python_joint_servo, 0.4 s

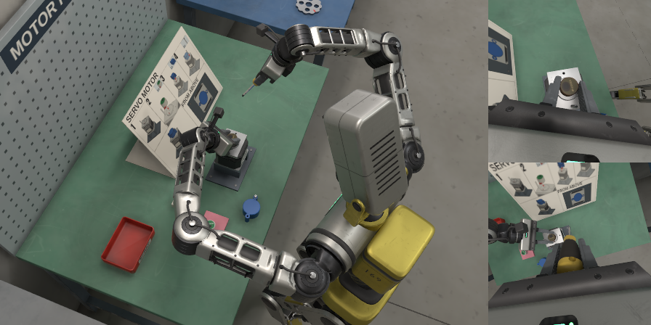R joints 123 37 -86 92 -80 96 -137, 486 -145 400, 41 7 -91, 23 -97 3, 33. L joints 96 23 -101 77 -46 52 -57, 507 -43 176, -6 -70 -71, -100 8 0, 33. Torso joints 381. Base. Camera -2 580 1442, 29 -40 -87, -77 -64 4
right.servo_j([2.148, 0.640, -1.498, 1.597, -1.402, 1.669, -2.390])
right.gripper.move(0.033)
left.servo_j([1.673, 0.397, -1.767, 1.339, -0.806, 0.908, -0.993])
left.gripper.move(0.033)
torso.move(0.381)
base.move(0.000, 0.000, 0.000)

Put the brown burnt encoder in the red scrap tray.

right.servo_j([2.148, 0.642, -1.497, 1.600, -1.403, 1.668, -2.389])
right.gripper.move(0.023)
left.servo_j([1.726, 0.396, -1.784, 1.341, -0.765, 0.923, -0.985])
left.gripper.move(0.023)
